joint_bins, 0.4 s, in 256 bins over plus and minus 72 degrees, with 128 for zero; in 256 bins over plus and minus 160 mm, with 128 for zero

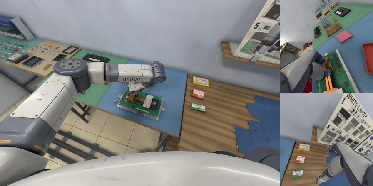R joints 130 83 -94 121 -107 114 -102, 410 -450 366, 0 0 -100, 62 -79 0, 96, tips 15 -12 123, 21 106 124, 4 106 125, -13 107 122, -28 104 102. L joints 81 -1 -99 84 67 -114 155, 497 -18 67, 1 0 -100, -32 -95 0, 3, tips 15 -34 124, 16 -59 125, 6 -45 63, -10 -43 56, -22 -42 51. Torso joints 692. Base. Head -5 54. Camera 123 -6 574, 59 -5 -81, -9 -100 0

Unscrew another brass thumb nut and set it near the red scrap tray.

128 128 128 128 128 128 128 255 128 128 128 128 128 128 128 128 128 128 128 128 128 128 128 134 128 124 129 135 131 130 0 128 128 128 128 128 128 128 128 128 128 128 128 128 128 128 129 128 128 128 128 128
